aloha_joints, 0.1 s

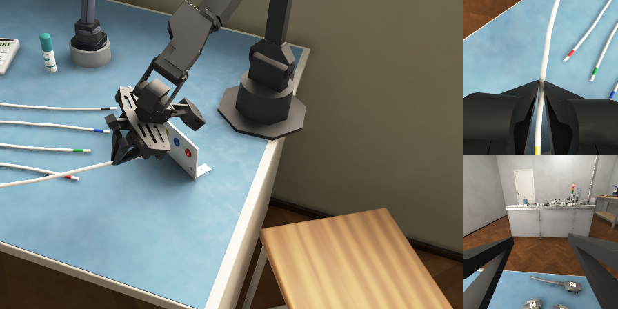R joints -7 -55 156 -53 -12 -130, 346 -471 1017, 100 4 -8, 4 -100 3, 66. L joints 23 3 116 25 43 139, 414 260 836, 20 -39 -90, -76 -64 12, 6. Camera 943 528 1407, -73 -10 -68, -23 97 10
[0.394, 0.061, 2.023, 0.436, 0.750, 2.420, 0.09, -0.121, -0.955, 2.727, -0.923, -0.206, -2.272, 1.00]

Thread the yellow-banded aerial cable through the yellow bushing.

[0.460, 0.030, 2.052, 0.408, 0.714, 2.616, 0.00, -0.121, -0.955, 2.727, -0.923, -0.206, -2.272, 1.00]
